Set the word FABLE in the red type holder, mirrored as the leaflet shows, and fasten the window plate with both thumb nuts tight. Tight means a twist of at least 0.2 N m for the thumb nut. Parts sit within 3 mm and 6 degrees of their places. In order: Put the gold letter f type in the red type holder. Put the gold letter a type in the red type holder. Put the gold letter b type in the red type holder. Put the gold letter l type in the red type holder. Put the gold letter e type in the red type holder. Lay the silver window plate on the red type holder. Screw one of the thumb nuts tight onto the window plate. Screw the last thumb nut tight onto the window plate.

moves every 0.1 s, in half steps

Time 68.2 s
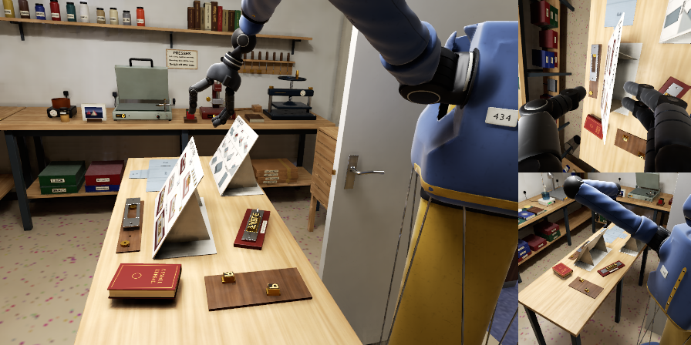C521 R454558536455589502586543527063t500457676i515542678m485542678e516448433

R384522503501500504500e470526521
R387542503
R391558501501500499500
R395568500500498494500
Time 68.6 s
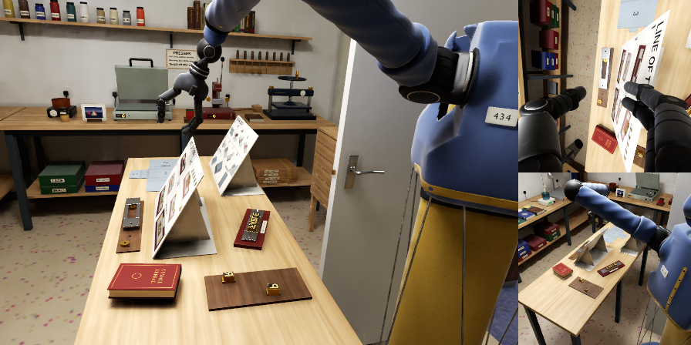C521 R429569537457590503587541528063t500457676i515542678m485542678e509455438

R402578501500498489500
R411586504500500483500
R418592503500500477500
R422598501499500473500
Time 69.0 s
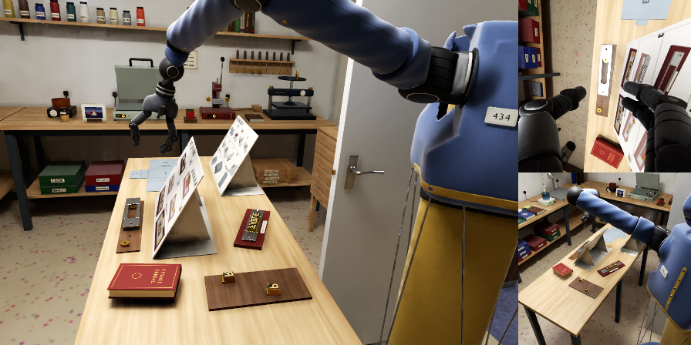C521 R409589537472596502592526528063t500457676i515542678m485542678e497469449

R429604503499500473500
R436608504499500473500
R446612503499500476500
R456614501499500479500
